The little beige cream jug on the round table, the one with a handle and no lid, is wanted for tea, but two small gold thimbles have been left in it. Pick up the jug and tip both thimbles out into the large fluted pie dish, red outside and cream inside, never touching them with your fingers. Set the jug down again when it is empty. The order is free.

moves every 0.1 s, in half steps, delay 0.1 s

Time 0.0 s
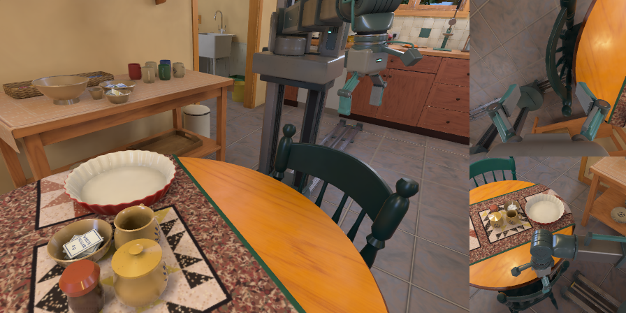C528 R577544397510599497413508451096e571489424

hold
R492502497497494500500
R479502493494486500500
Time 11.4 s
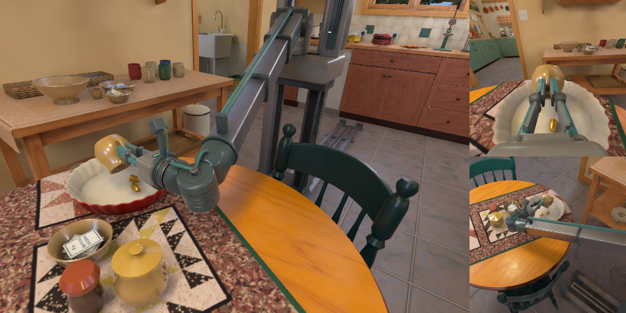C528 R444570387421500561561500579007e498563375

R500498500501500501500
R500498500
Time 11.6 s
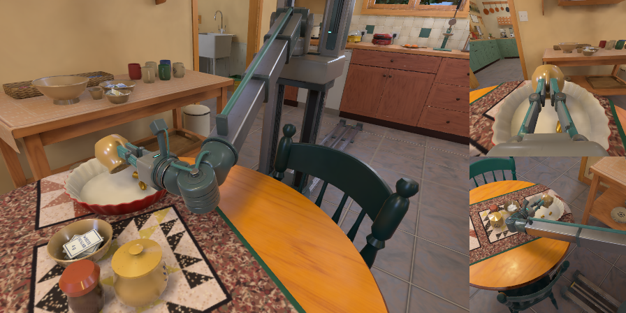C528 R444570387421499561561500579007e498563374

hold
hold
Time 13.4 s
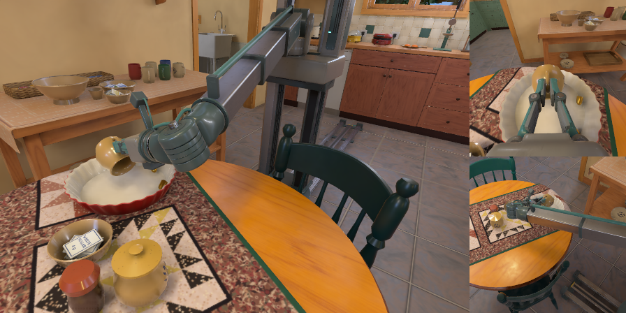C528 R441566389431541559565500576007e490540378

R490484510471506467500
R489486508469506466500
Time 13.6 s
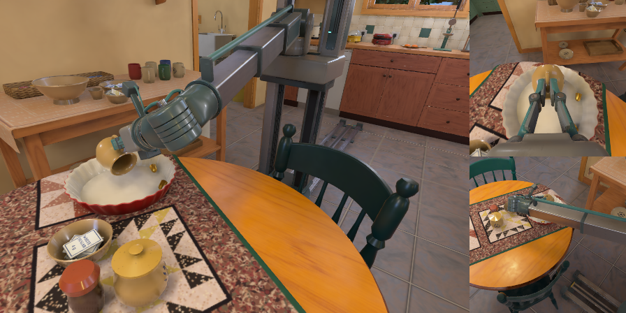C528 R440565390437554556567500574007e487533380

R490488507469506466500
R493490507468504467500
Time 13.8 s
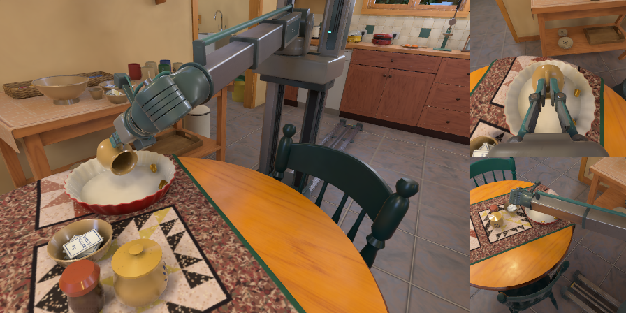C528 R439564391443563553568500574007e482526383

R494490506469504469500
R496492504469506469500
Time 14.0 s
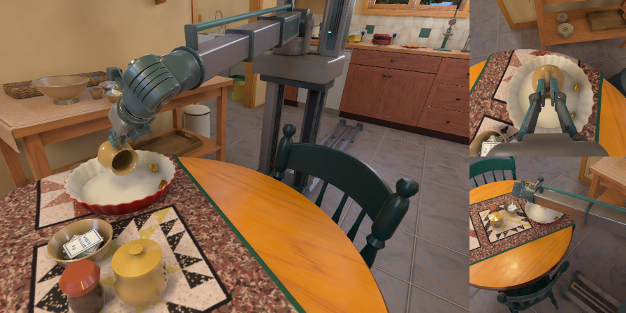C528 R439563391452575545569500573007e478520387

R499494501469506469500
R500496500468506467500
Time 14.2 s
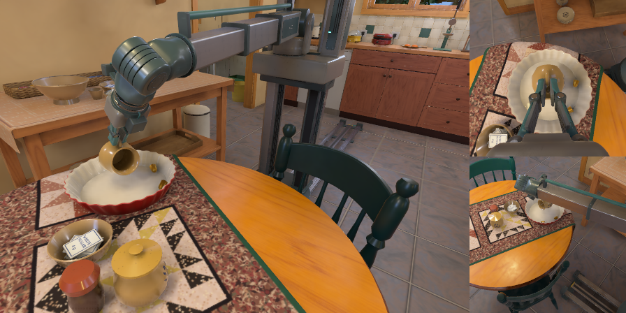C528 R439563391461584539570500571007e474515391

R501500499468506467500
R501500499468506467500
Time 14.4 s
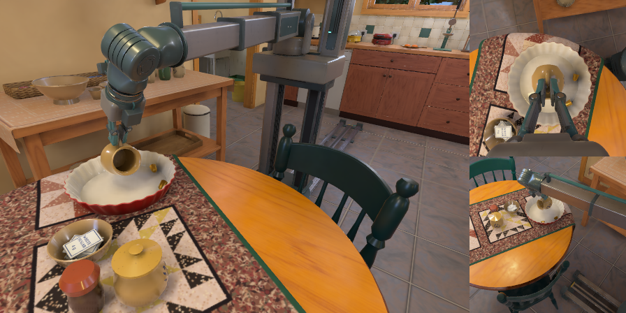C528 R439563391470591531572500570007e469511395

R503500497468506470500
R503500497468506470500
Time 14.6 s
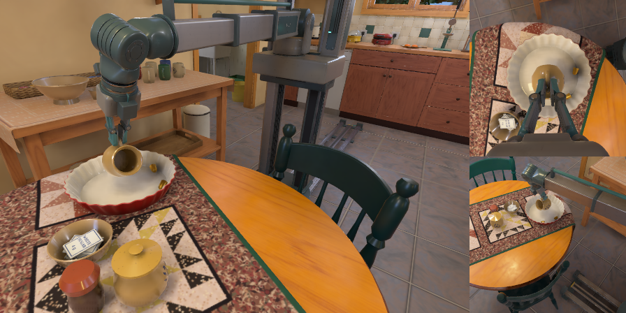C528 R439563391477594524573500569007e464509399

R503498497465506470500
R503498497465506470500
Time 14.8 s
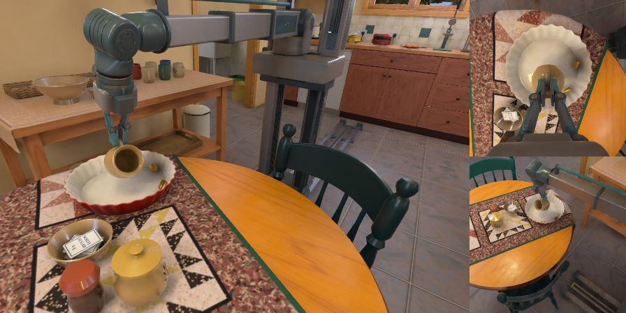C528 R439563391487598515574500567007e460507404

R503498497465504470500
R503498497466504471500
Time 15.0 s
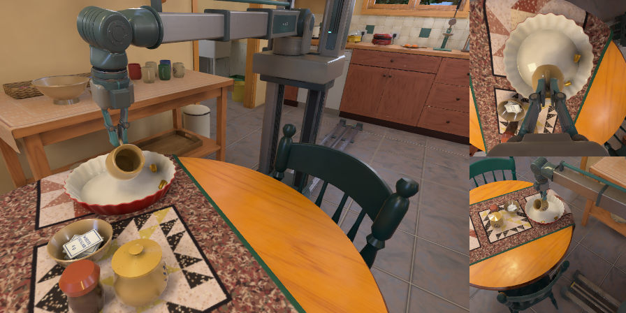C528 R439563391496600504575500566007e456506409

R503498494465504470500
R503498494465506470500
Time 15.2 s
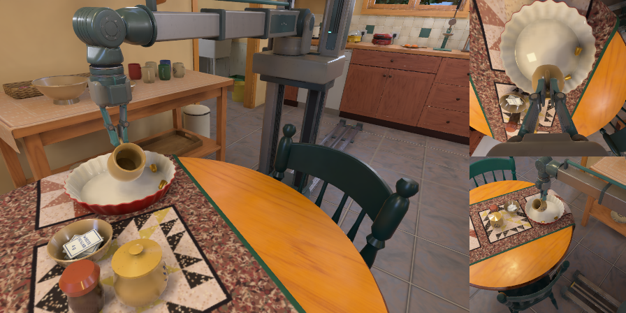C528 R440563390505600494576500565007e452506414

R504498490465506470500
R506498486465506470500
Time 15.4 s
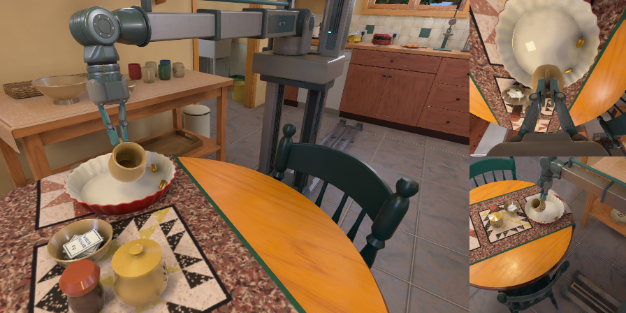C528 R440563389516597480577500563007e447507419

R510498479463506471500
R513496473465508473500
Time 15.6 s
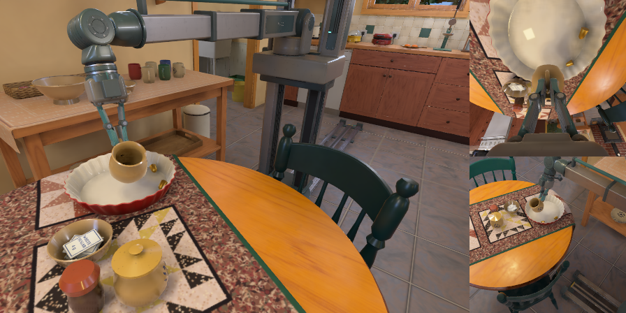C528 R441563387524592469579500562007e444509423

R516496465465510473500
R523496452465514476500
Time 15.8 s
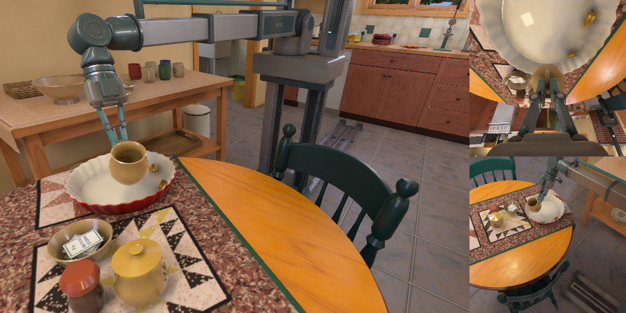C528 R442563385529588462580500560007e442512426

R529496444466520477500
R537498435470528481500
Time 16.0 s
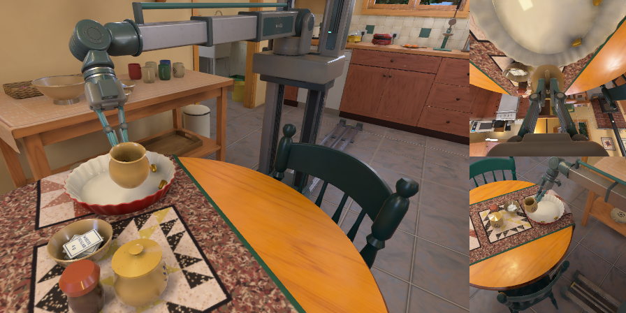C528 R444563380532581451583500556007e442515427

R543502430475534486500
R547508431483540491500
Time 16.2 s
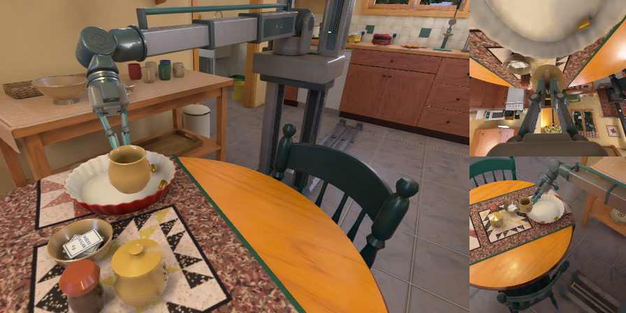C528 R449563372530574440590500545007e446518426

R547512437490544496500
R544524445494546500500
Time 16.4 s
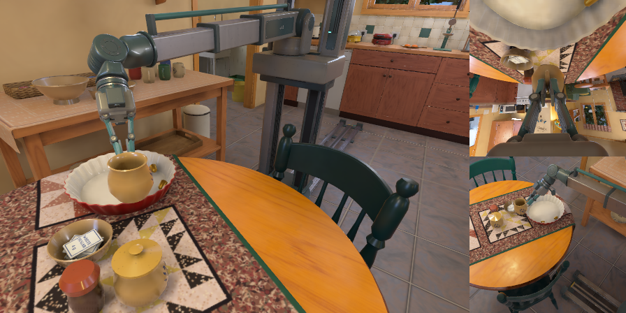C528 R453564367522572435595500532007e454520424

R541536454497544500500
R534556463497538500500
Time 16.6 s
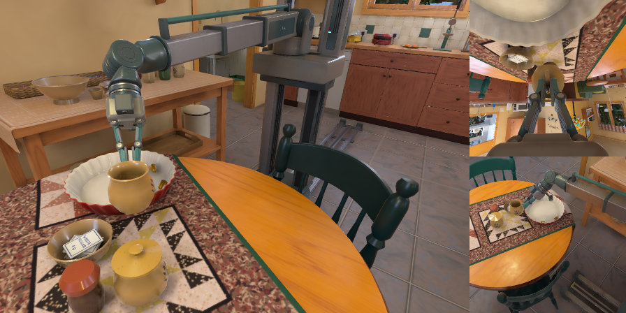C528 R456567364515572432598500522007e462523422

R527570473499530499500
R517572483500518500500
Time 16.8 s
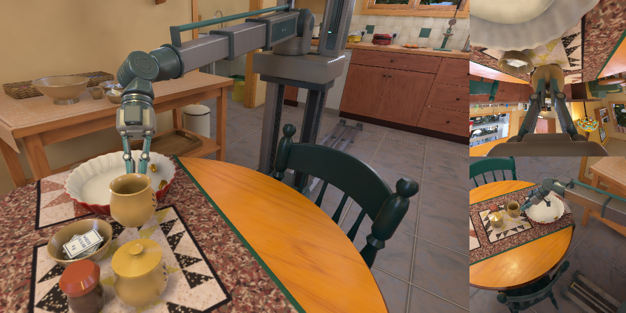C528 R459573361508572431599500512007e468528421

R509566492500508500500
R501548496
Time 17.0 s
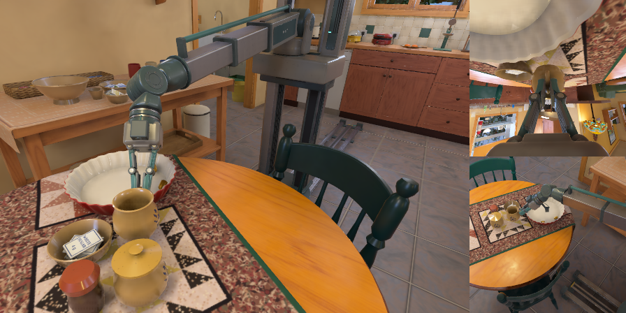C528 R460580360505572431600500508007e470534420

R501538499
R501524499
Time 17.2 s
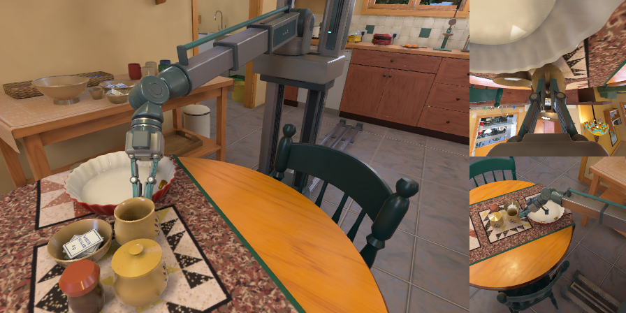C528 R460584359505572431600500508007e470537420

R500518500
R500510500
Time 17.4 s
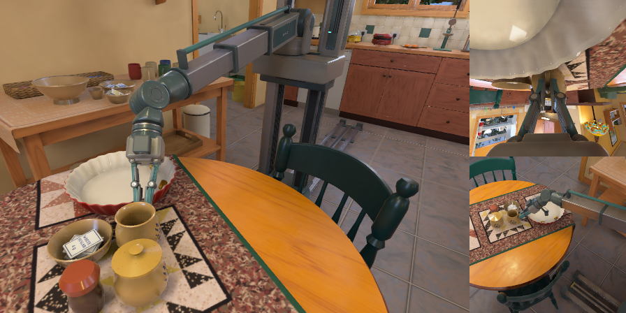C528 R460585359505572431600500508007e470539420

hold
hold
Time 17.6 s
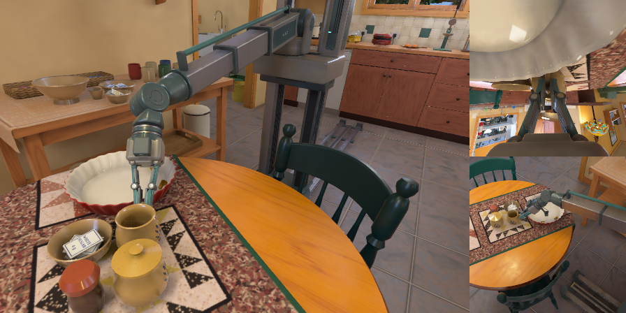C528 R460585359506571430600500508007e470539420

R500502500500500500500
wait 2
R500502500500500500531
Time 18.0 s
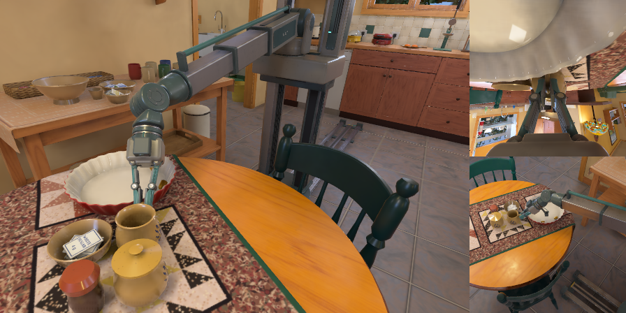C528 R460585359506571430600500508007e470540420

hold
hold
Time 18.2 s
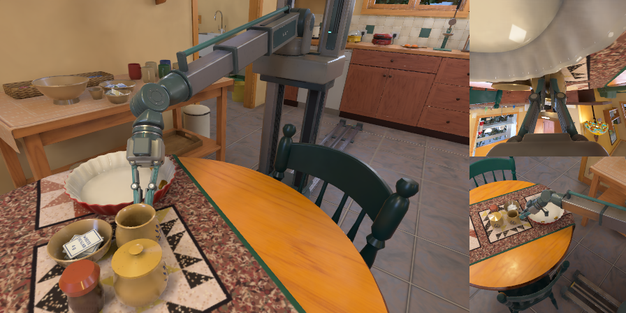C528 R460586359506571430600500508015e470540420

hold
hold
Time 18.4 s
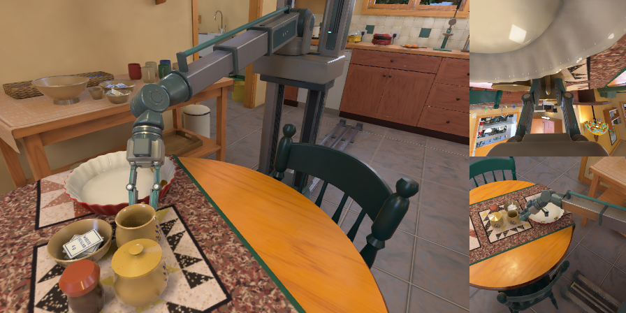C528 R460585359506571430600500508038e470540420

hold
R500498500
R499492504
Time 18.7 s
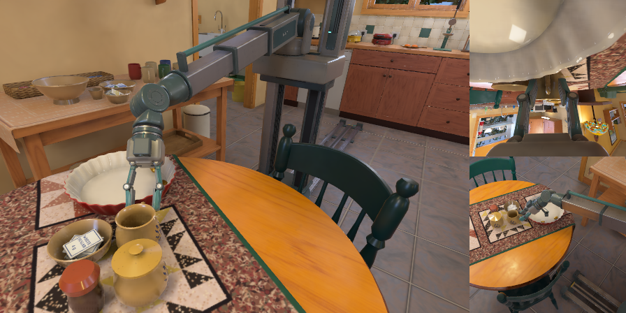C528 R460585359506571430600500508038e470540420

R499484510
R500464523
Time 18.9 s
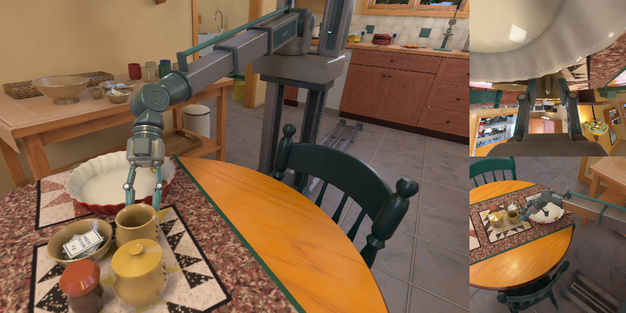C528 R460585360506571430600500508038e470539421

R498444535500500500540
R497422545500500500540
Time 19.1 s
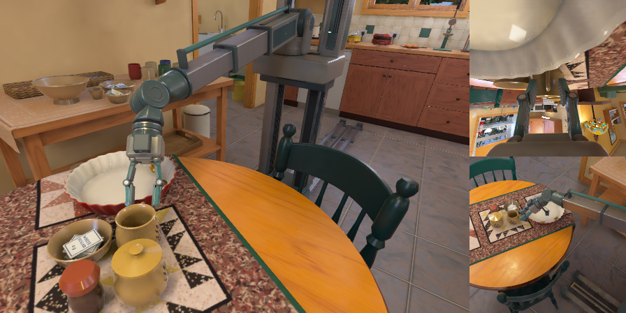C528 R460580363506571430600500508038e470535423

R495408552500500500540
R497410551500500500540
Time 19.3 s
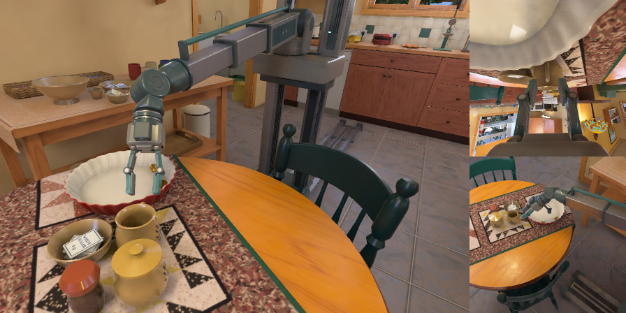C528 R459574366506571430600500508045e470528427

R497420545500500500540
R498440533500500500533
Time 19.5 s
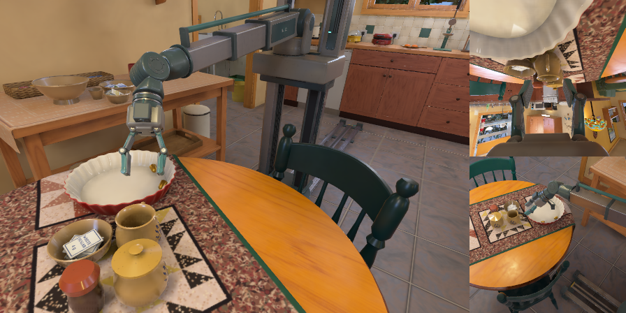C528 R459566371505571430600500508069e470521432

R498458521
R499478513
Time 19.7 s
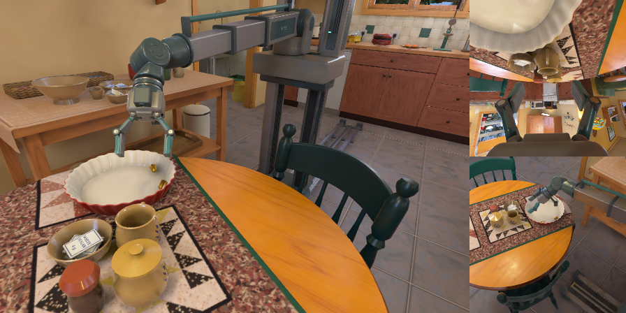C528 R459561373505571430600500508095e470518434

hold
hold
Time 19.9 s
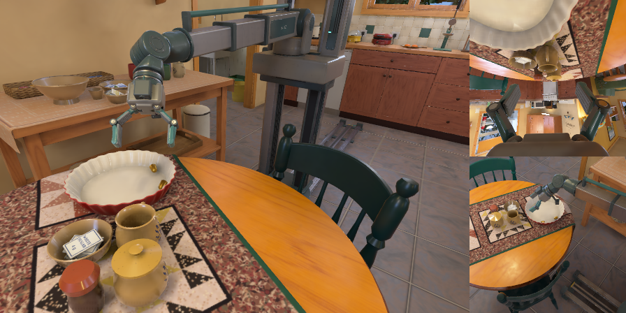C528 R459559374505571430600500508095e470517435

hold
hold
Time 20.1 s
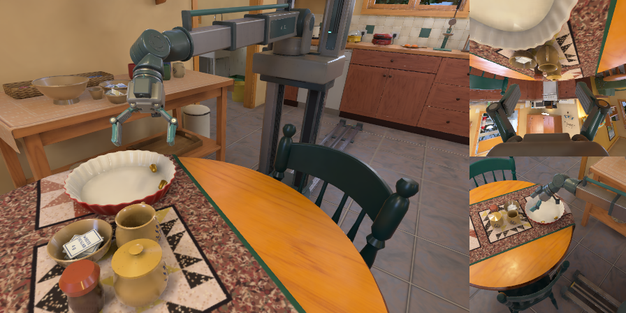C528 R459559374505571430600500508095e470517435

hold
hold
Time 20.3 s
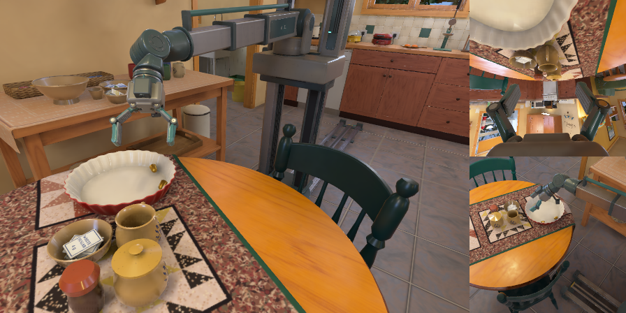C528 R459559374505571430600500508095e470517435

hold
hold
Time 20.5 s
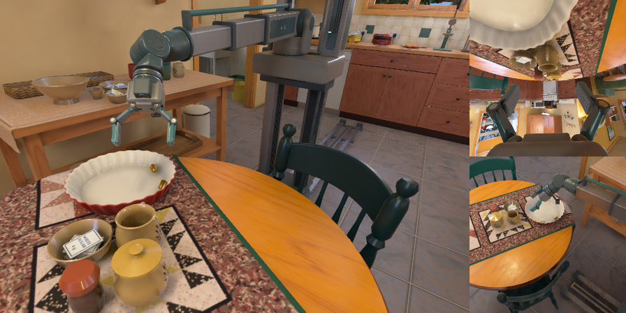C528 R459559374505571430600500508095e470517435

hold
hold
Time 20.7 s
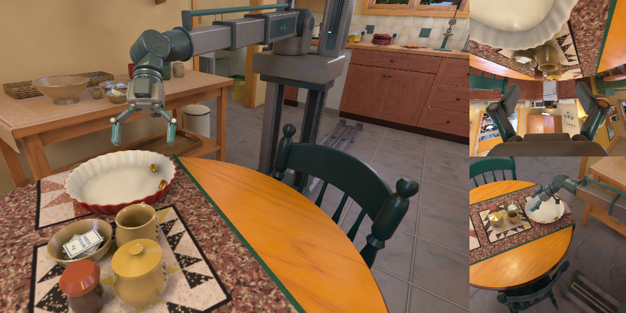C528 R459559374505571430600500508095e470517435

done
